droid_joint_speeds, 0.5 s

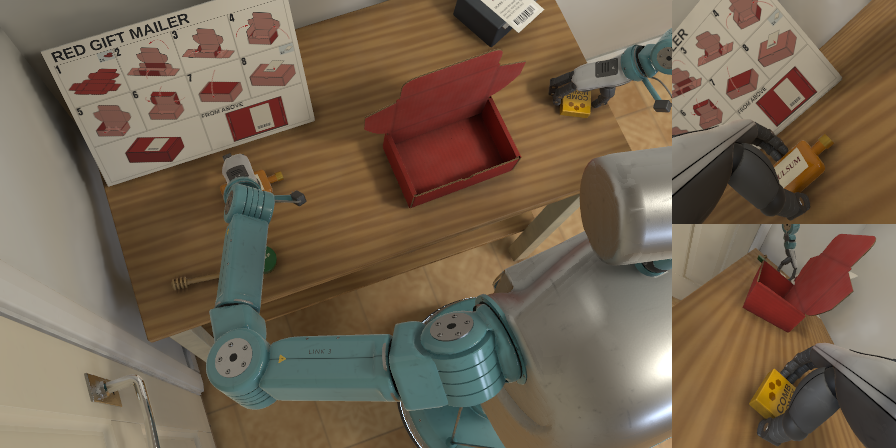R joints 43 68 -63 102 91 -37 -40, 432 -288 798, 1 2 -100, 53 85 3, 63, tips 15 8 124, 21 85 125, 4 87 125. L joints 47 62 -61 92 45 -42 39, 535 380 799, 0 0 -100, -100 2 0, 61, tips 16 -10 124, 21 -87 126, 4 -85 125. Torso joints 299. Base. Camera 41 438 2139, 26 -13 -96, -42 -91 1

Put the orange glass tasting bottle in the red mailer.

[0.00, -0.01, 0.00, -0.01, 0.00, 0.00, 0.00, 0.44, 0.000, 0.001, 0.000, -0.001, -0.003, 0.002, 0.000, -0.015, 0.000, 0.01, 0.00, -0.02, -0.01, 0.00, 0.01, 0.01, 0.51, 0.000, -0.010, 0.000, 0.000, 0.013, 0.000, 0.000, 0.009, 0.000, 0.000, 0.000, 0.000, 0.000]
